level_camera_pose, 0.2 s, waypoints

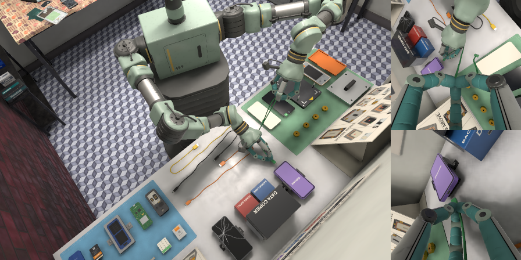R 175 1039 423, 64 49 -59, -33 87 37, 0, tips 0 -5 148, 5 5 148, -6 4 149. L 206 836 568, -28 87 -41, -52 22 83, 0, tips 0 6 133, 7 -4 134, -7 -4 134. Base. Camera 1873, -11 87 48, 99 12 0
R544760356564549441467587537000t500500500i500500500m500500500 L552709392472587459448522583000t500500500i500500500m500500500 B500500500

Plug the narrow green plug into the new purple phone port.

R544760356561544434463589525000t500509496i490493494m511493493 L552709392472587459448522583002t500488490i483510485m515509485
